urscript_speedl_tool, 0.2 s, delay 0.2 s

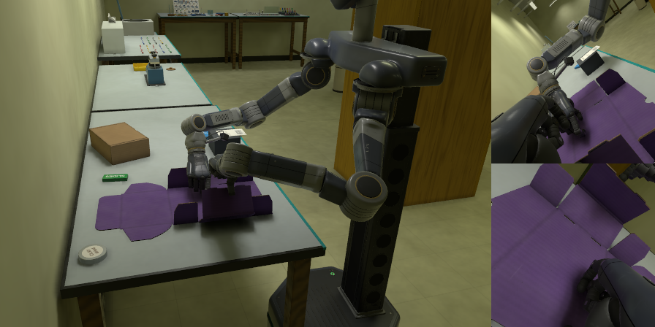R -125 678 1241, 0 100 -1, 25 -1 -97, 29, tips 16 17 107, 16 78 108, 6 44 74, -10 40 66, -21 39 59. L -39 553 1078, -8 94 34, 23 35 -91, 29, tips 16 -17 107, 16 -77 107, 6 -43 75, -10 -40 66, -21 -39 59. Base. Camera 677, 1 41 91, 100 -2 0

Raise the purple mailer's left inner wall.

speedl(in_tool([0.000, 0.000, 0.000, 0.00, 0.00, 0.00]), a=5) # right
rq_move(174) # right
set_thumb([0.000, 0.000, 0.000]) # right
set_index([0.000, 0.000, 0.000]) # right
set_middle([0.000, 0.000, 0.000]) # right
set_ring([0.000, 0.000, 0.000]) # right
set_little([0.000, 0.000, 0.000]) # right
speedl(in_tool([0.000, -0.137, 0.094, 0.18, 0.00, 0.01]), a=5) # left
rq_move(181) # left
set_thumb([0.000, 0.000, 0.000]) # left
set_index([0.000, 0.000, 0.000]) # left
set_middle([0.000, 0.000, 0.000]) # left
set_ring([0.000, 0.000, 0.000]) # left
set_little([0.000, 0.000, 0.000]) # left
set_base([0.000, 0.000, 0.00])
